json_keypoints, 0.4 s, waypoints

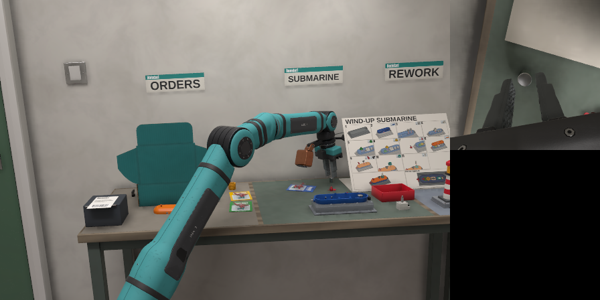R 561 -880 838, 4 -17 -99, -97 -23 0, 27. Base. Camera -933 -1 1310, 94 -27 -20, -29 -96 -5
{"arm": {"points": [555.6, -860.6, 956.5, 583.3, -875.1, 838.4, 537.8, -885.7, 838.2]}, "base": [0.0, 0.0, 0.000]}

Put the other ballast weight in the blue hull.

{"arm": {"points": [555.0, -862.4, 944.5, 582.7, -877.0, 826.4, 537.3, -887.6, 826.2]}}
